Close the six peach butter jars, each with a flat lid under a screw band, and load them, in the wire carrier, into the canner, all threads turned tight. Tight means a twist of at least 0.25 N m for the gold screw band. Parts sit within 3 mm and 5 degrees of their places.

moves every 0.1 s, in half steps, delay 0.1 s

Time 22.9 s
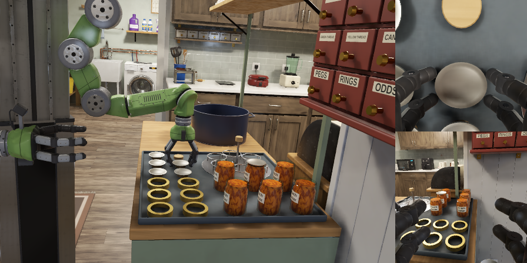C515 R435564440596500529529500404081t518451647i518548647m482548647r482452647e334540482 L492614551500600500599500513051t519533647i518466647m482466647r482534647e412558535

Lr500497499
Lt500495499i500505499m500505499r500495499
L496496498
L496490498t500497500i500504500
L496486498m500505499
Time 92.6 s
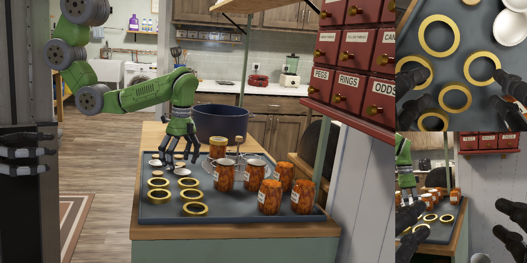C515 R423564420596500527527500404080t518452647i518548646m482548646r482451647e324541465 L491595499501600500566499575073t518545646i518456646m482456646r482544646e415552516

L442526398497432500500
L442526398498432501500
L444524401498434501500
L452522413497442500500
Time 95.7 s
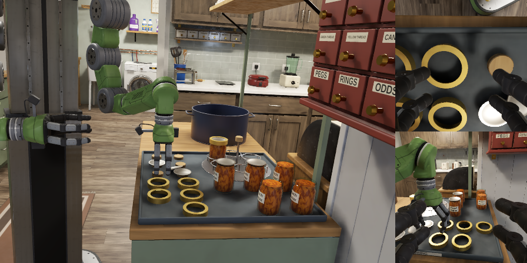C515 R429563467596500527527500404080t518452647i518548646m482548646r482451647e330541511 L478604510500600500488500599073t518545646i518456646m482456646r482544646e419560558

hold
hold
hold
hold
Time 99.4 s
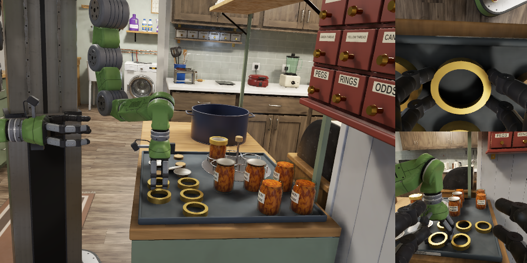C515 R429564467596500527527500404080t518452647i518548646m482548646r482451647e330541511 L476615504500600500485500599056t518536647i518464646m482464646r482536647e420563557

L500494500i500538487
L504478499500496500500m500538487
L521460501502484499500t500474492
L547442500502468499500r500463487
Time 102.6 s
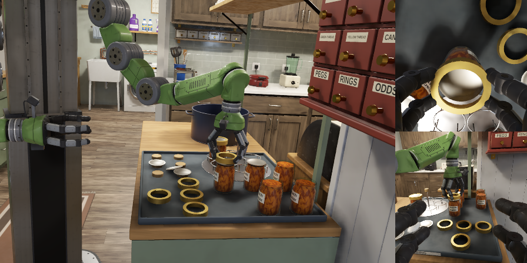C515 R429564467596500527527500404080t518452647i518548646m482548646r482451647e330541511 L530590506500600500407500537054t519535646i518464646m482464646r482535646e459545539

L494506502i501538487m501538487r501463487
L494508502i501538487m501538487r501463487
L494510502i501538487m501538487r501463487
L494508502i502538487m502538487r502463487
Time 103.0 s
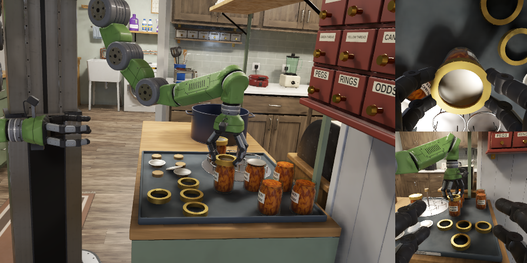C515 R429564467596500527527500404080t518452647i518548646m482548646r482451647e330541511 L530592506500600500407500537054t519535646i518464646m482464646r482535646e459546539

L494506502i502538487m502538487r502463487
Li502538487m502538487r502463487
Li502538487m502538487r502463487
R497502497500500500500 Li502538487m502538487r502463487
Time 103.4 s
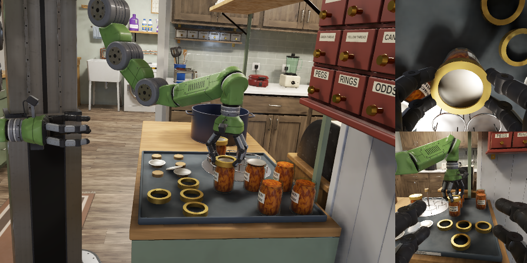C515 R429564467596500527527500404080t518452647i518548646m482548646r482451647e330541511 L530592506500600500407500537054t519535646i518464646m482464646r482535646e459546539

Li502538487m502538487r502463487
L494504502501504502500i502538487m502538487r502463487
R496502498 L494504502501518502500i502538487m502538487r502463487
L494504502500540500500i502538487m502538487r502463487
L494504502500572500500i502538487m502538487r502463487
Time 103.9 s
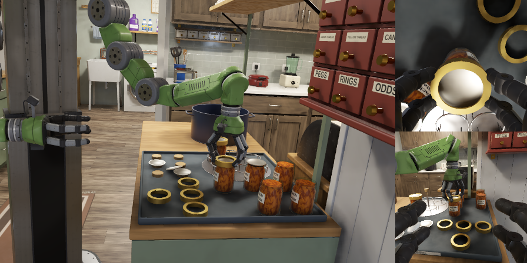C515 R429564467596500527527500404080t518452647i518548646m482548646r482451647e330541511 L530592506500600500411500546054t519535646i518464646m482464646r482535646e459546539

L494504502503598500500i502538487m502538487r502463487
L496504501503612500500i502538487m502538487r502463487
L496504501501618502500i502538487m502538487r502463487
L494504502501618502500i502538487m502538487r502463487
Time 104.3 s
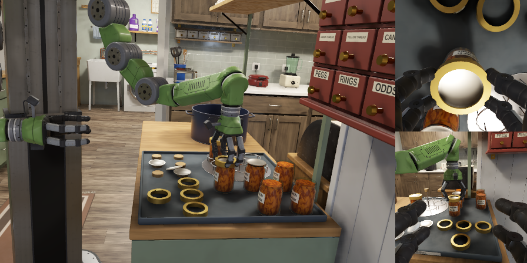C515 R429564467596500527527500404080t518452647i518548646m482548646r482451647e330541511 L530593506500600500475500597054t519535646i518464646m482464646r482535646e459545539

L494504502500616500500i502538487m502538487r502463487
L494504502500616500500i502538487m502538487r502463487
L493504501503618500500i502538487m502538487r502463487
L493504501503618500500i502538487m502538487r502463487
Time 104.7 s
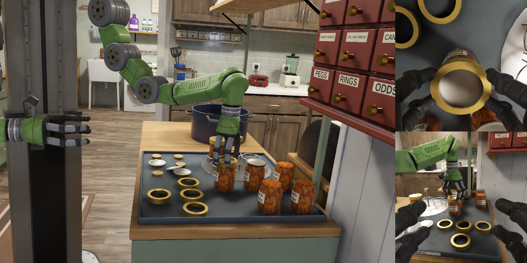C515 R429564467596500527527500404080t518452647i518548646m482548646r482451647e330541511 L531593506500600500558500582054t519535646i518464646m482464646r482535646e459544539

L493504504501618502500i502538487m502538487r502463487
L493504504500618500500i502538487m502538487r502463487
L493504504502618499500i502538487m502538487r502463487
L493504504502618499500i502538487m502538487r502463487
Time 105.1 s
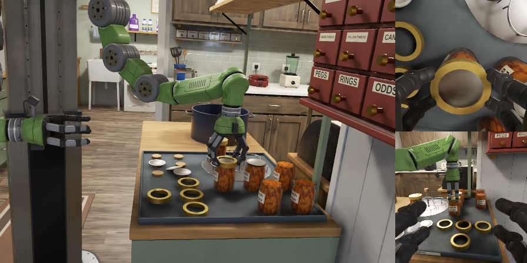C515 R429564467596500527527500404080t518452647i518548646m482548646r482451647e330541511 L530593506500600500598500519054t519535646i518464646m482464646r482535646e459543539

L494504502500616500500i502538487m502538487r502463487
L494504502500616500500i502538487m502538487r502463487
L494504502502618499500i502538487m502538487r502463487
L494504502502618499500i502538487m502538487r502463487
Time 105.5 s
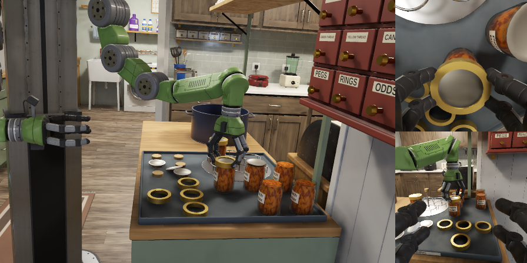C515 R429564467596500527527500404080t518452647i518548646m482548646r482451647e330541511 L530593506500600500570500429054t519535646i518464646m482464646r482535646e458540539

L494504502500618500500i502538487m502538487r502463487
L494504502500618500500i502538487m502538487r502463487
L494504502500616500500i502538487m502538487r502463487
L494504502500616500500i502538487m502538487r502463487
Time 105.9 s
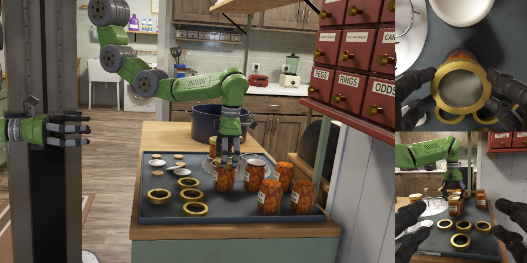C515 R429564467596500527527500404080t518452647i518548646m482548646r482451647e330541511 L530593506500600500491500400054t519535646i518464646m482464646r482535646e458538540

L494504502500610500500i502538487m502538487r502463487
L494504502500586500500i503538487m503538487r503463487
L494504502500556500500i503538487m503538487r503463487
L494504502500530500500i503538487m503538487r503463487
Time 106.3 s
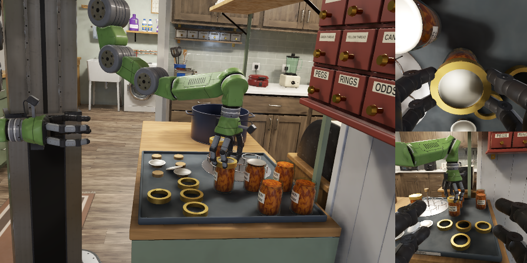C515 R429564467596500527527500404080t518452647i518548646m482548646r482451647e330541511 L530593506500600500434500425054t519535646i518464646m482464646r482535646e458537540

Li503538487m503538487r503463487
Li503538487m503538487r503463487
Li503538487m503538487r503463487
Rt500497500i500503500m500503500r500497500 L494504502500498500500i503538487m503538487r503463487
Rt500491500i500509500m500509500r500492500 L491500502500486500500i503538487m503538487r503463487
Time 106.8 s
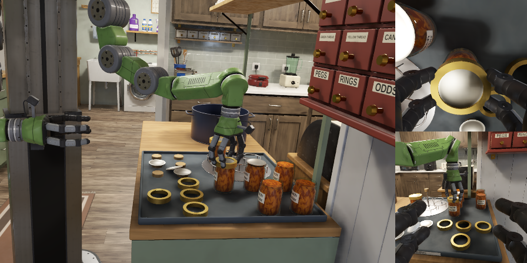C515 R429564467596500527527500404080t518452647i518548646m482548646r482451647e330541511 L530593506500600500430500428054t519535646i518464646m482464646r482535646e458536540

Rm500509500r500491500 L487494500501468502500i503538487m503538487r503463487
L482484497500440500500t499474492i503538487m503538487r503463487
Rm500503500 L479474497500416500500i503538487m503538487r503463487
L476466496500402500500i503538487m503538487r503463487
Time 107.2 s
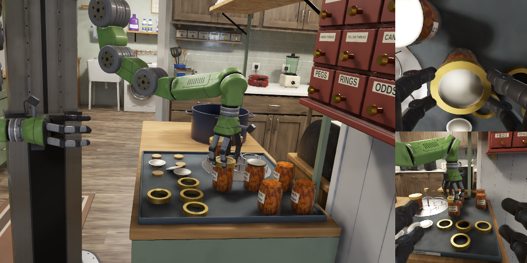C515 R430564467596500527527500404097t518443647i518557646m482557646r482443647e330541511 L528592506500600500458500409054t519535646i518464646m482464646r482535646e456538540

L473464496502398499500i503538487m503538487r503463487
L473464496502396499500i503538487m503538487r503463487
L475466495500396500500i503538487m503538487r503463487
L476468493500396500500i503538487m503538487r503463487
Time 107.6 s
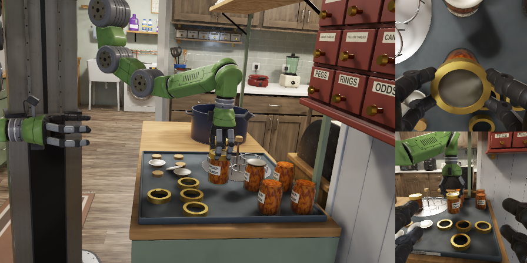C515 R429564467596500527527500404098t518443647i518557646m482557646r482443647e330541511 L525586505501600500524500403054t519535646i518464646m482464646r482535646e454539540

L476468496501396502500i503538487m503538487r503463487
L476466496501396502500i503538487m503538487r503463487
R497502500 L475466495500396500500i503538487m503538487r503463487e520492502
R508502506 L475468495500396500500i503538487m503538487r503463487
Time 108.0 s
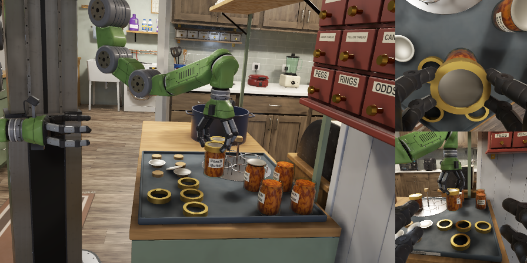C515 R429564467596500527527500404098t518443647i518557646m482557646r482443647e330541511 L520578504500600500591500458054t519535646i518464646m482464646r482535646e452539539

R523506515 L473468496500396500500i503538487m503538487r503463487
R548516530 L473468496500396500500i503538487m503538487r503463487
R570526541 L475466495501396502500i503538487m503538487r503463487
R582532546 L475468495501396502500i503538487m503538487r503463487
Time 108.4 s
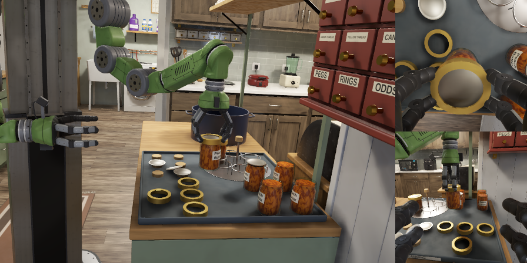C515 R436565470596500527527500404098t518443647i518557646m482557646r482442647e330541511 L516573503501600500597499526054t519535646i518464646m482464646r482535646e451538539

R586536548 L474468493498396501500i503538487m503538487r503463487
R588534550 L473468496498394501500i503538487m503538487r503463487
R590528550 L473466496500394500500i503538487m503538487r503463487
R593518547 L473468496501396502500i503538487m503538487r503463487
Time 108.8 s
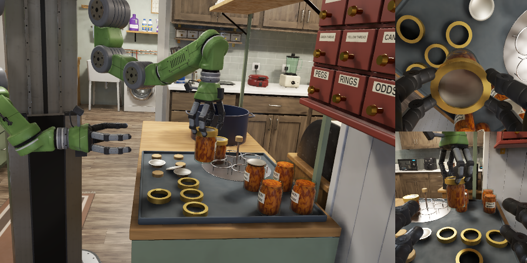C515 R456572481596499528528500404098t518443647i518557646m482557646r482442647e335545506 L512566502501600500549500587054t519535646i518464646m482464646r482535646e447532540

R595510546e582498477 L475468495500398503500i503538487m503538487r503463487
R592504543e590492480 L479472497500410500500i503538487m503538487r503463487
R585502537e561494489 L480478498500426500500i503538487m503538487r503463487e509462511
R562500524 L483484498500448500500i503538487m503538487r503463487e513472510
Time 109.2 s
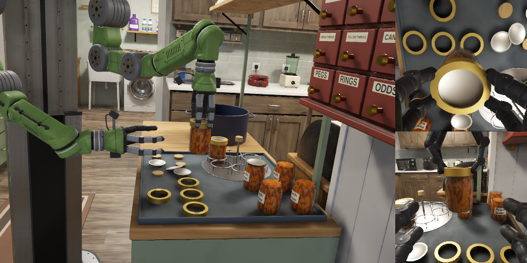C515 R480574492596499527527500404098t518443647i518557646m482557646r482442647e350547501 L507560500500600500471500596054t519535646i518464646m482464646r482535646e443522541

R537498514 L489486499500468500500i503538487m503538487r503463487e522490505
R515500506 L492494499500486500500i503538487m503538487r503463487e525500502
Li503538487m503538487r503463487
Li503538487m503538487r503463487
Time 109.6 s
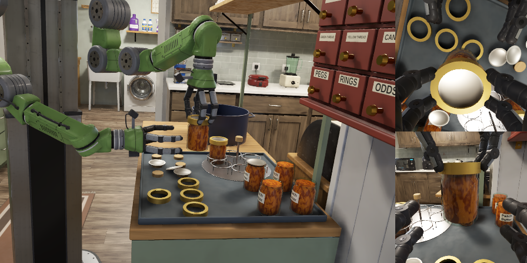C515 R488574495596500527527500404098t518443647i518557646m482557646r482442647e355548501 L506558500500600500452500587054t519535646i518464646m482464646r482535646e443521541

Re536476496 Li503538487m503538487r503463487e527504504
Li503538487m503538487r503463487
Li503538487m503538487r503463487
Li503538487m503538487r503463488
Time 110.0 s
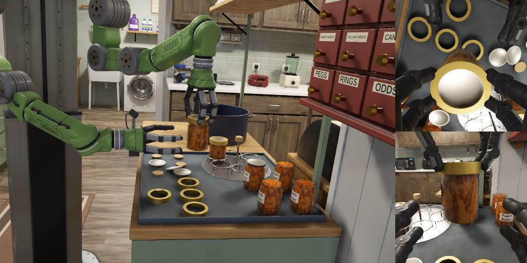C515 R488574495596500527527500404098t518443647i518557646m482557646r482442647e356546500 L506558500500600500452500588054t519535646i518464646m482464646r482535646e443521541

R496498498 Li503538487m503538487r503463488
R499498498t500505500i500496500m500497500r500502500 Li503538487m503538487r503463487
R514498504t500507500i500494500m500495500r500504500 Li503538487m503538487r503463487
R535498510m500495500 Li503538487m503538487r503463487
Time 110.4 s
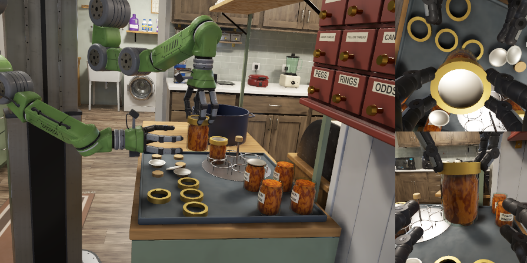C515 R488574495596500527527500404097t518443647i518557646m482557646r482443647e356546500 L506558500500600500452500588054t519535646i518464646m482464646r482535646e443521541

R554496515t500502500i500494500m500494500r500504500 Li503538487m503538487r503463488
R560496516i500494500m500494500r500504500 L496498501i503538487m503538487r503463488
R548498515t500501500i500494500m500495500r500504500 Li503538487m503538487r503463488
R532498510t500502500i500494500m500495500r500504500 Li503538487m503538487r503463487
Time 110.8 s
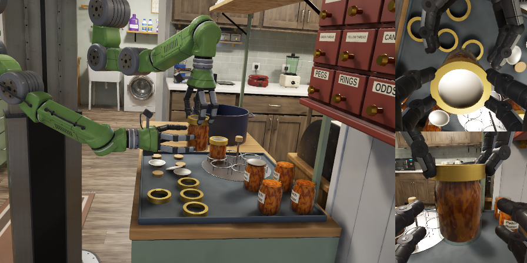C515 R499574498596499528528500404084t518449647i518549646m482550646r482447647e366545499 L506558500500600500452500588054t519535646i518464646m482464646r482535646e443521541

R514496507t500503500i500494500m500494500r500504500 Li503538487m503538487r504463487
R500498503t500503500i500494500r500505500 Li504538487m504538487r504463488
R494498499t500504500i500495500m500495500r500505500 Li504538487m504538487r504463488
Rt500504500i500495500m500495500r500505500 Li504538487m504538487r504463488
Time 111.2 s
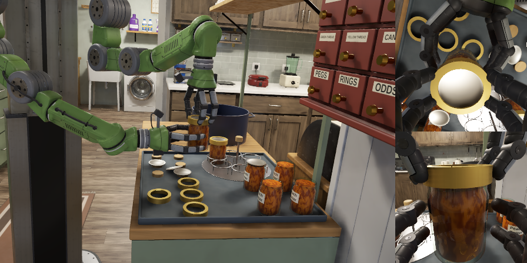C515 R505574499596500527527500404073t518452647i518542646m482544646r482453647e371544498 L506558500500600500452500588054t519535646i518464646m482464646r482535646e443521541

Rt500504500i500495500m500495500r500505500 Li504538487m504538487r504463488
Rt500504500i500495500m500495500r500505500 L496498501500502500500i504538487m504538487r504463488
Rt500505500i500495500m500495500r500505500 L496498501500522500500i504538487m504538487r504463488
Rt500505500i500500501m500495500r500499500 L494498499502546499500i504538487m504538487r504463487
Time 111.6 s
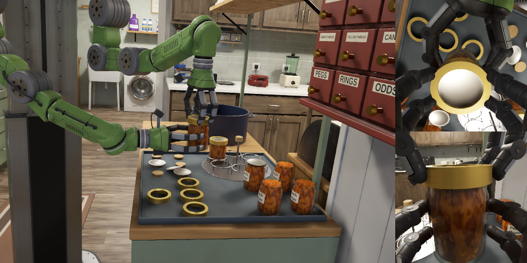C515 R505574499596500527527500404065t518456647i518537646m482539646r482456647e372544498 L506558500500600500452500588054t519535646i518464646m482464646r482535646e443521541

Rt500499500m500495500r500499500 L493498501502574499500i504538487m504538487r504463487
Rt500506499i500491499m500492499r500509499 L493496501500596500500i504538487m504538487r504463487
Rt500517497i500475494m500478495r500526495 L496496501500606500500i504538487m504538487r504463488
Rt500528494i500463488m500465489r500540490 L496498501500608500500i504538487m504538487r504463488e524496504
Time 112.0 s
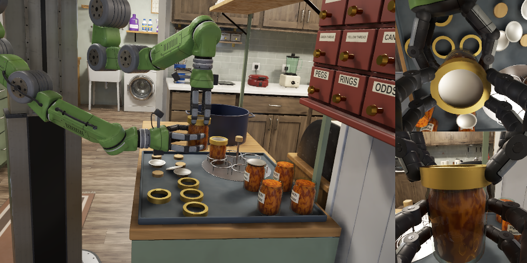C515 R505574499596500527527500404063t518457647i518536647m482536646r482457647e371544498 L506558500500600500513500599054t519535646i518464646m482464646r482535646e442518542

Rt500529493i500461486m500462487r500541488 L496498501502608499500i504538487m504538487r504463487
L494498499502608499500i504538487m504538487r504463487e525502502
R492498499e535486502 L494496499502610499500i504538487m504538487r504463488
Rt500528494r500540489 L494496499500610500500i504538487m504538487r504463488e525502502
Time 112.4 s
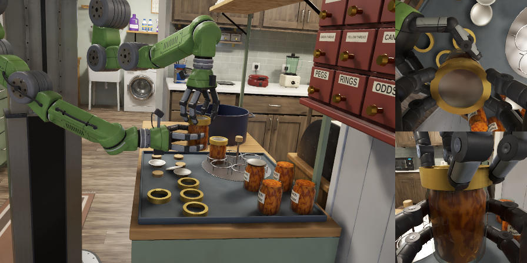C515 R505574499596500527527500404060t518459646i518535646m482535646r482459646e371544499 L506558500500600500581500559054t519535646i518464646m482464646r482535646e442517542

L496496501500608500500i504538487m504538487r504463488
L494500502502608499500i504538487m504538487r504463487e525504502
Re538482502 L496494501502600499500i504538487m504538487r504463487e525508502
L494496499500588500500i504538487m504538487r504463487
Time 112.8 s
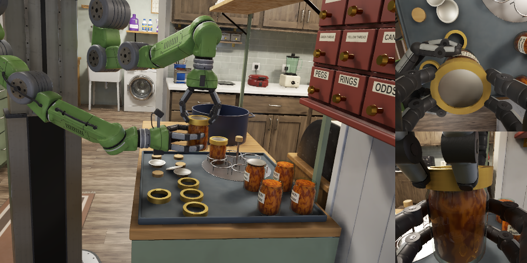C515 R505574499596500527527500404060t518459646i518535646m482535646r482459646e371544499 L506558500500600500600500491054t519535646i518464646m482464646r482535646e442517542

L494496499500570500500i504538487m504538487r504463488e524500504
L494498502500554500500i504538487m504538487r504463488
L496496501500546500500i504538487m504538487r504463488
Re535488502 L496494501500544497500i504538487m504538487r504463487e525506502
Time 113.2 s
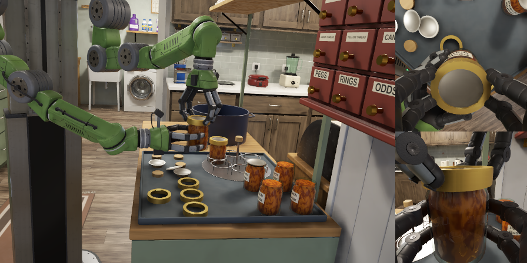C515 R505574499596500527527499404060t518459646i518535646m482535646r482459646e371543498 L506558500499600500578501437054t519535646i518464646m482464646r482535646e442517542

L493496501500544497500i504538487m504538487r504463487
L493498501500544500500i504538487m504538487r504463487
Re534490503 L496496501500544500500i504538487m504538487r504463488e528502503
L496496501500546500500i504538487m504538487r504463488
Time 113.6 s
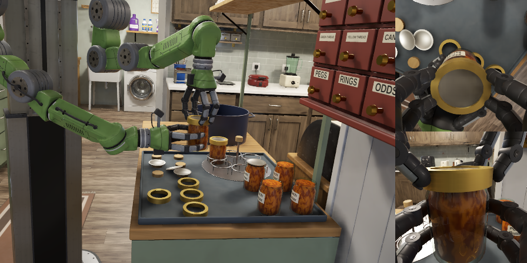C515 R505574499596500527527499404060t518459646i518535646m482535646r482459646e372543498 L506558500500600500553500415054t519535646i518464646m482464646r482535646e442518542

L496496501500546500500i504538487m504538487r504463487
L496496501502544499500i504538487m504538487r504462487
R491498502500500500500i500464488m500465489r500541488 L494496502500490500500i504538487m504538487r504462487
Li504538487m504537487r504462487
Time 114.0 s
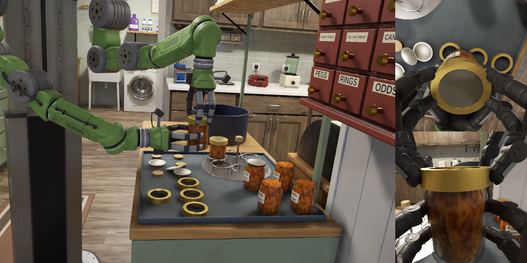C515 R505574499597500525525499403060t518457647i518534645m482533645r482457647e371543499 L506558500500600500528501404054t519535646i518464646m482465646r482535646e442517542

Li504538487m504538487r504463487
Ri500463487m500463487 Li504538487m504538487r504463487
Li504538487m504538487r504463487
L493498501502504499500i504538487m504538487r504463487
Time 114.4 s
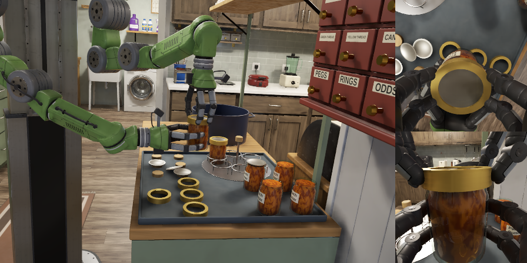C515 R505573499597500526526499403060t518459646i518535646m482535646r482458646e371543499 L506558500499600500539500408054t519535646i518464646m482464646r482535646e442517542

L493496501502516499500i504538487m504538487r504463487
R492498499 L494496502500524500500i504538487m504538487r504463487e525506502
Li504538487m504537487r504462487
Ri500464488m500465488 Li504538487m504537487r504462487
